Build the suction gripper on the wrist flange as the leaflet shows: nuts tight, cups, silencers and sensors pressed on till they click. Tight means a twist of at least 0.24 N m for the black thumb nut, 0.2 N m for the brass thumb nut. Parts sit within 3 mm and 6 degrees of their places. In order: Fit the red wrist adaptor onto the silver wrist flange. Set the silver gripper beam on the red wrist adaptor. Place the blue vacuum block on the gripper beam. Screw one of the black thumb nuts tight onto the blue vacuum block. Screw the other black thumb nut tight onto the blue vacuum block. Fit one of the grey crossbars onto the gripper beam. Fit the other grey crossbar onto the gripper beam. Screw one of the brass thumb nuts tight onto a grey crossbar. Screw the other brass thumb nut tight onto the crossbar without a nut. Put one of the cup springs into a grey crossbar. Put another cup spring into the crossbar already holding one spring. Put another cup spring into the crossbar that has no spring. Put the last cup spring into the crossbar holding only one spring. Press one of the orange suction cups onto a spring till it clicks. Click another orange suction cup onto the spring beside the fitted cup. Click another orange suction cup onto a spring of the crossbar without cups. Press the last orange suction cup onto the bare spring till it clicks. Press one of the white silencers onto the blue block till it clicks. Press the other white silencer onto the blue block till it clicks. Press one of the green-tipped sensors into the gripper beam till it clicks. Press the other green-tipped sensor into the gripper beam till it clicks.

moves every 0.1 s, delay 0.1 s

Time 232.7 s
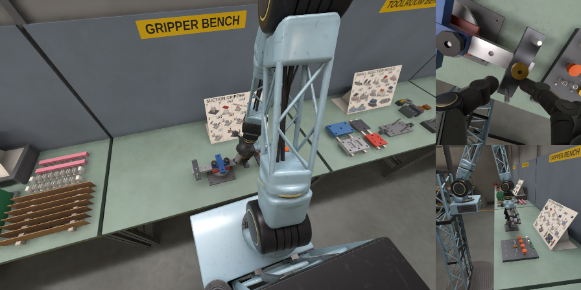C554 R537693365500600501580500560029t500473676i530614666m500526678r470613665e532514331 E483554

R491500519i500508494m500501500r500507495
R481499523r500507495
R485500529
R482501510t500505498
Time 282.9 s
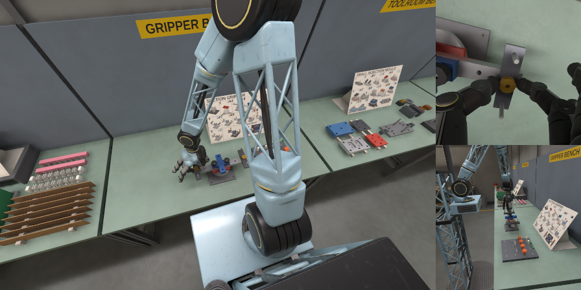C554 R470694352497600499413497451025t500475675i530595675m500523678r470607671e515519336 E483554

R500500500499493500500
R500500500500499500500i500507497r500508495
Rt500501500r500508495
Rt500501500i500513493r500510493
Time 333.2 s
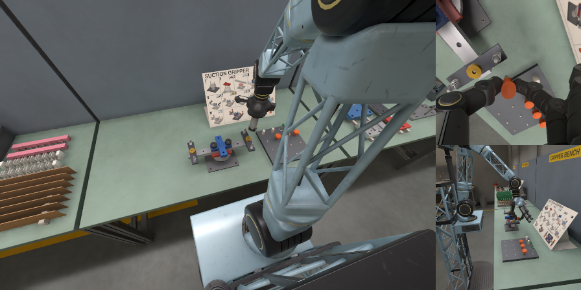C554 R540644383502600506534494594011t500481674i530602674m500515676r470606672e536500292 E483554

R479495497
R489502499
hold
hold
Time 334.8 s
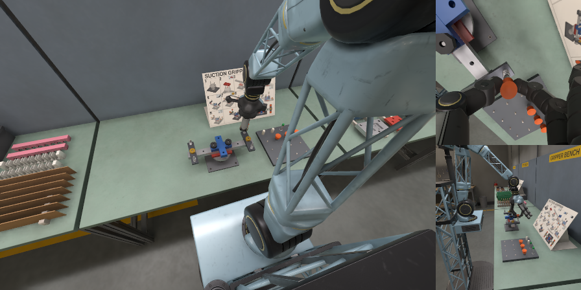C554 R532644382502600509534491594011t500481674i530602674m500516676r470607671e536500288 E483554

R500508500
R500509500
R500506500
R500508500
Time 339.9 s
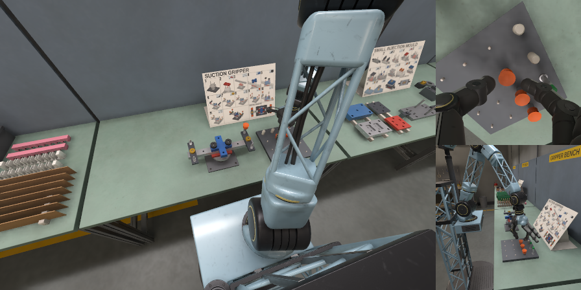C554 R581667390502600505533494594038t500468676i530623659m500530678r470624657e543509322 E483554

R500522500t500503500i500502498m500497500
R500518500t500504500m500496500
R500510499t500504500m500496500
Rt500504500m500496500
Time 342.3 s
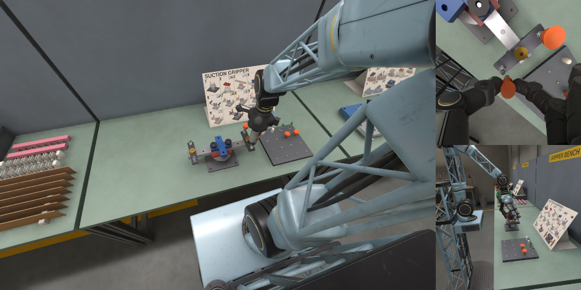C554 R539641360503600506549493587011t500481674i530602674m500515676r470603673e545499267 E483554

hold
R500500500499500501500
Rr500497501
hold
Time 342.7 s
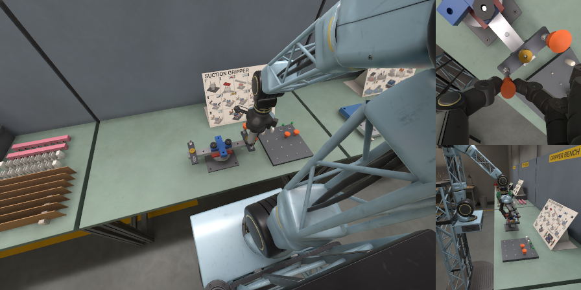C554 R539641359503600505549495587011t500481674i530603674m500515676r470598675e545499267 E483554

R500501500501500500500r500497501
R499502500502500500500
R499503500502500500500
R500504500
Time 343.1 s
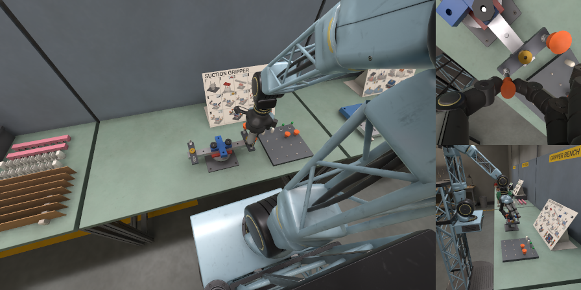C554 R538642359503600506549493587011t500481674i530603674m500515676r470595676e545499266 E483554

R500505500
R500506500
R500505500
R500506500
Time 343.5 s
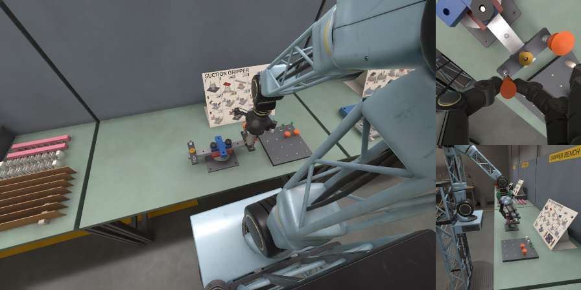C554 R538644359503600507549493587011t500481674i530603674m500515676r470595676e544499268 E483554

R500508500
R500509500
R500506500
R500508500
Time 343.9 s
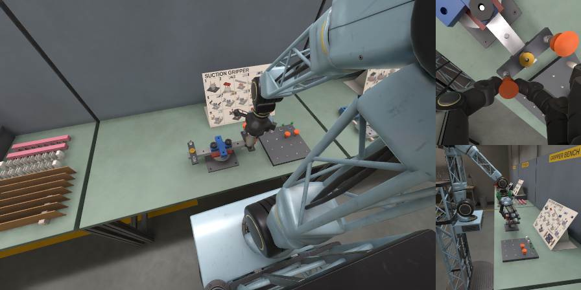C554 R538645359503600507549493587013t500480674i530603674m500517676r470595676e544499269 E483554

R500510500
R500500501m500468484
hold
hold
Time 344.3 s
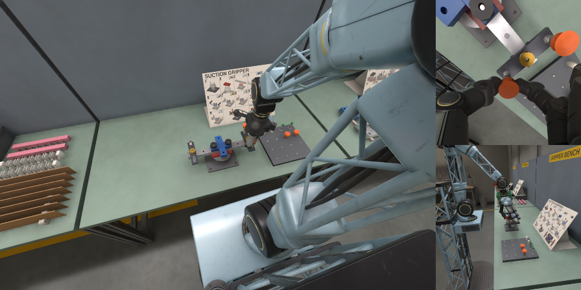C554 R538645359503600507549493587015t500479674i530603674m500517677r470595676e544498269 E483554

hold
hold
hold
R500500500
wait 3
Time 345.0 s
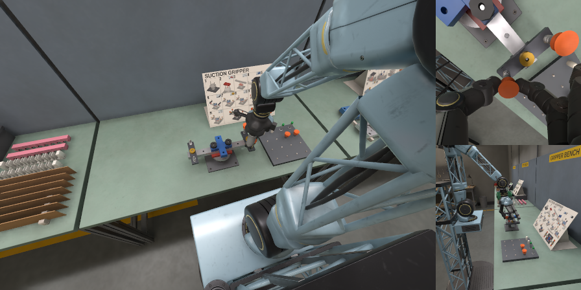C554 R538645359503600507549493587018t500478675i530603674m500519677r470595676e544499269 E483554

R500500500
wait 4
Rt500513496i500503498m500480492
R500501500t500501500i500501500m500498500
Rt500499500m500500501
Rm500500499
Rt500499499i500501500m500500499
Ri500498501m500500499
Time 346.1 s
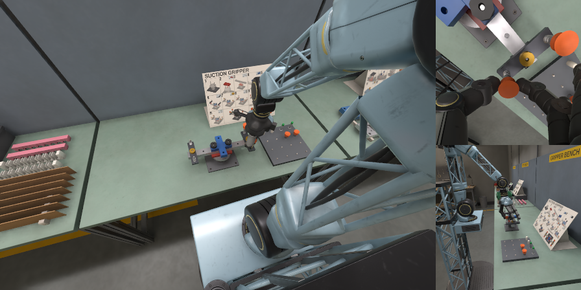C554 R538645359503600507549493587022t500476675i530603673m500521678r470595676e544499269 E483554

Rt500495500i500503498m500505500r500505497
Rt500492501i500512492m500508501r500516491
Ri500513491r500517491
Rt500497501i500516488m500504500r500521487
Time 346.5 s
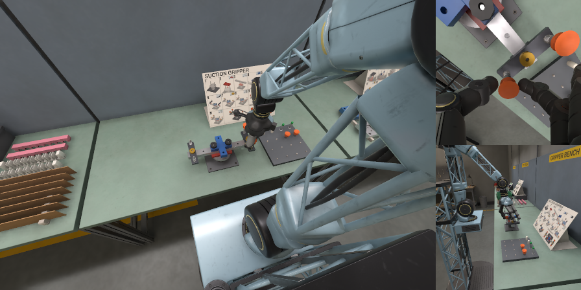C554 R538645359503600507549493587032t500471675i530607671m500527678r470604671e544499269 E483554

R500494501i500510493m500501500r500515489
R501483501i500509493r500510492
R505474503t500499500i500505496m500501500r500505495
R514474508i500508493r500503497
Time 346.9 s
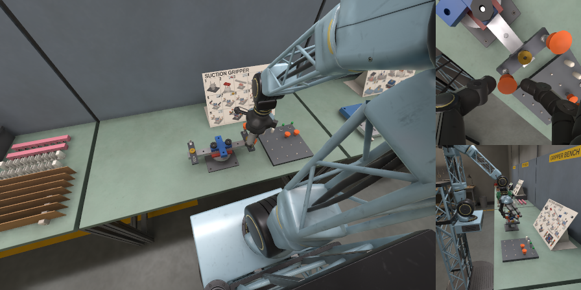C554 R539641359503600507549493587036t500469676i530617663m500529678r470622659e545499266 E483554

R524484515
R534500522
R540514526
R543521527r500501500
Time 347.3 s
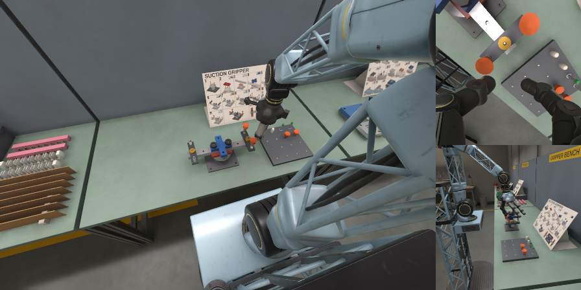C554 R550637366502600506549493587038t500468676i530624657m500530678r470624657e545499267 E483554

R544522527
R544522527500501499500
R544523527
R544523528500500499500
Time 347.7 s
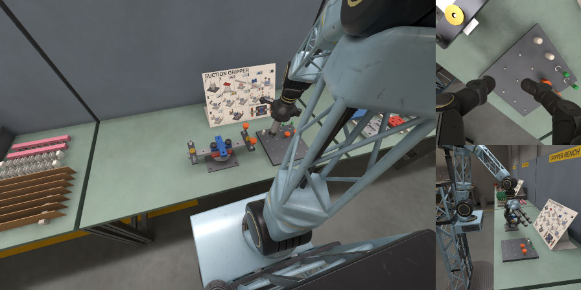C554 R568646377502600505550494587038t500468676i530624657m500530678r470625657e540500288 E483554

R544523527
R544523527
R540523525
R532523520
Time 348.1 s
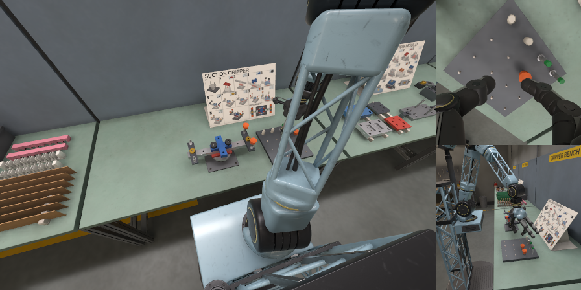C554 R586655389502600505550495587038t500468676i530624657m500530678r470625657e541505311 E483554

R522524514500500500500
R512525508
R506521504
R502512500
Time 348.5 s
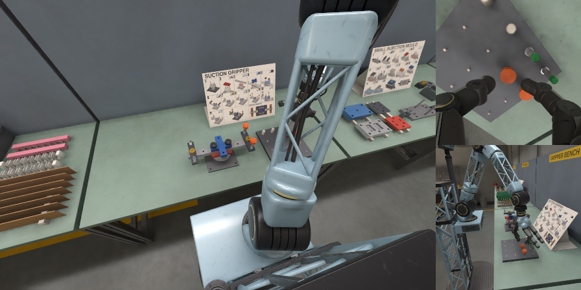C554 R594665394502600504549496587038t500468676i530624657m500530678r470625657e545511326 E483554

R499503499501500499500
hold
hold
hold
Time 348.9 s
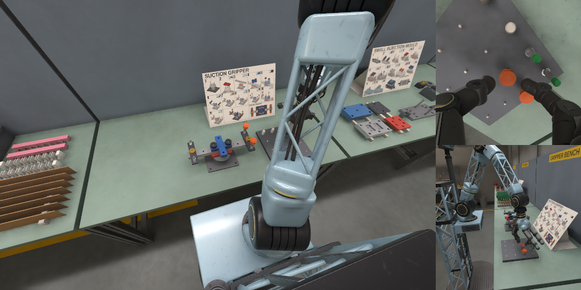C554 R594667394503600505550495587038t500468676i530624657m500530678r470625657e546512328 E483554

R500511500
R500521500t500502500m500498500
R501522501t500505500m500495500
R501514500
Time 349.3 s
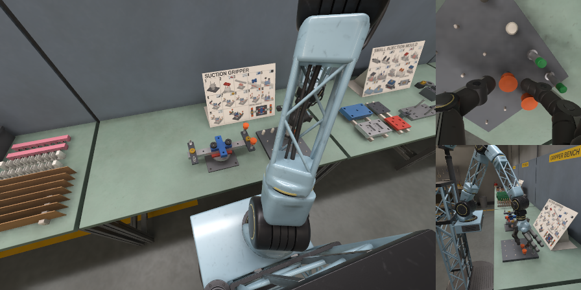C554 R594673394503600504549495587037t500469676i530624657m500529678r470625657e547514331 E483554

R500506500t500505500m500495500
R499502500t500505500m500495500
Rt500505500m500495500
Rt500505500m500495500
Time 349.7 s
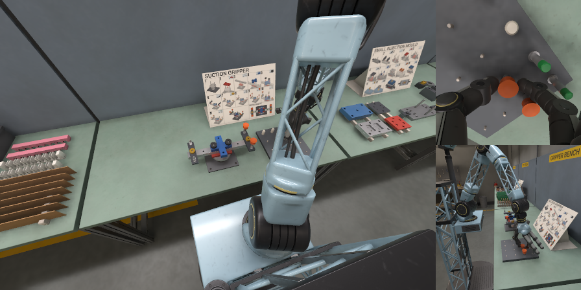C554 R594675394503600505549495587025t500475676i530624657m500523678r470625657e548516334 E483554

Rt500501500m500499500
R500498500t500508497i500497503m500486495r500498502
R500485500t500517493i500493506m500473488r500495505
R500469500t500524489i500493506m500464481r500491507
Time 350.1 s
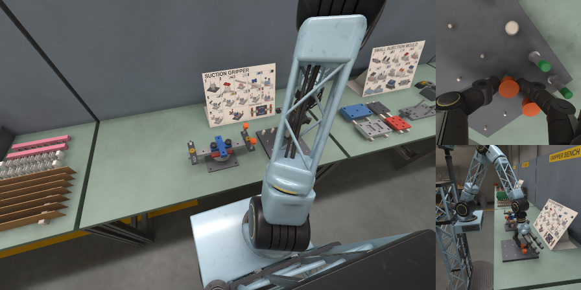C554 R594674394503600505550495587020t500477676i530623658m500520678r470624658e548516333 E483554

R499455500i500492506m500466483r500492507
R497450500t500523490i500492506r500492506
R487450502i500492506r500492506
R476455503i500492505r500492505
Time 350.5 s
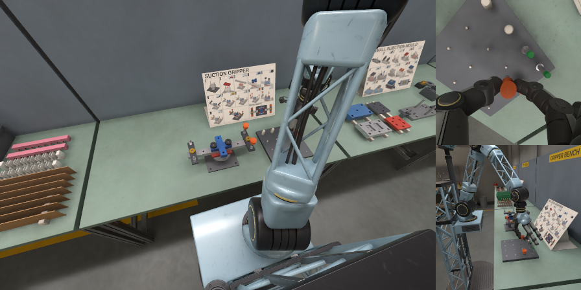C554 R593656394503600505550494587012t500480674i530613666m500516676r470614666e544509322 E483554

R463468505i500492505r500492505
R454481507i500493504r500493504
R448491507i500493504r500493504
R446496507
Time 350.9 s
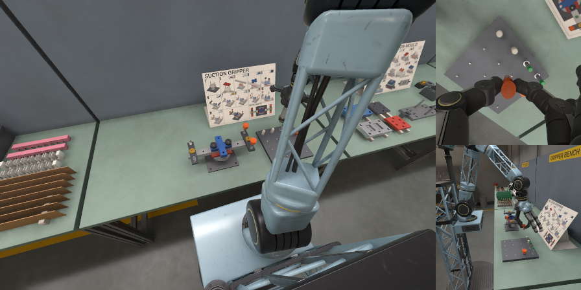C554 R577644396503600505550494587011t500481674i530604672m500515676r470604672e539504309 E483554

R446499507i500495502r500495502
R445499507
R446499505i500497501r500496502
R446499502i500496502r500496502
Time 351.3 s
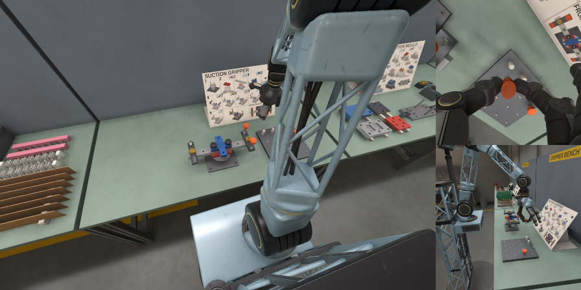C554 R555643399503600505550494587011t500481674i530598675m500515676r470598675e534504306 E483554

R446500499
R446499496
R446499492
R447499488
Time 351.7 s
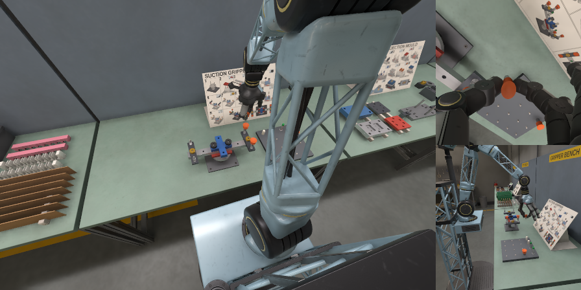C554 R532643398503600505550494587011t500481674i530595677m500515676r470595676e529503304 E483554

R448499485
R449498482
R450499478
R452499475
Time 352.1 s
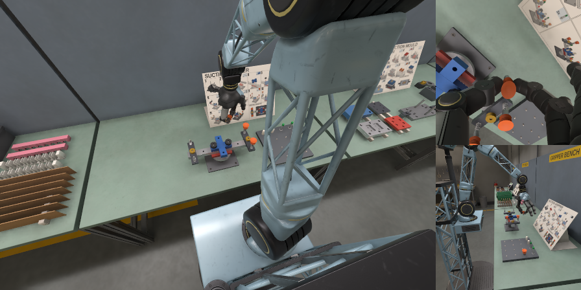C554 R510642392503600505550494587011t500481674i530594677m500515676r470595676e526502299 E483554

R454499473
R454498472
R455499470
R455499469
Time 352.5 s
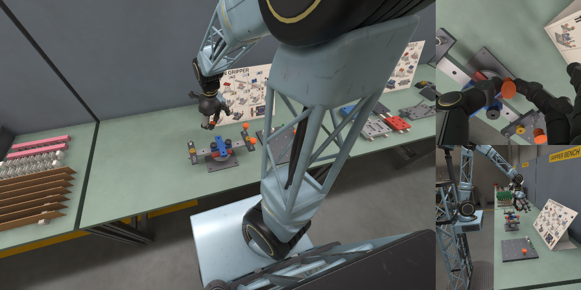C554 R491642380503600505550494587011t500481674i530594677m500515676r470595676e525501293 E483554

R455499469
R456499471
R464500476
R473499482
